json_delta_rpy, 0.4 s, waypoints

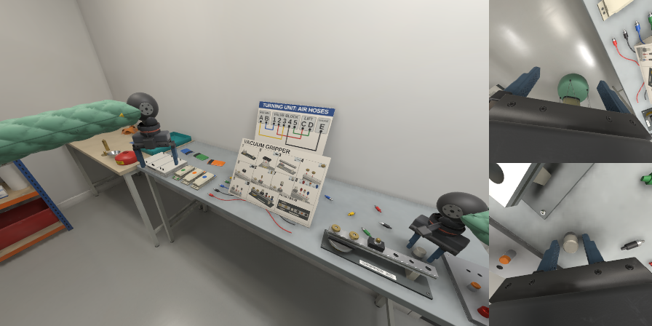R 381 -672 26, 0 0 -100, 95 31 1, 45. L 743 217 259, 0 0 -100, 0 -100 0, 110. Base. Camera 148 -17 572, 86 -14 -50, -16 -99 0

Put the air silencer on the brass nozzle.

{"right": {"position": {"x": 0.4, "y": -0.1, "z": -0.1}, "rotation": {"roll": 0.1, "pitch": 0.1, "yaw": 0.0}, "grip": 0.00}, "left": {"position": {"x": 0.0, "y": -0.2, "z": 0.0}, "rotation": {"roll": -0.1, "pitch": -0.1, "yaw": 0.0}}}
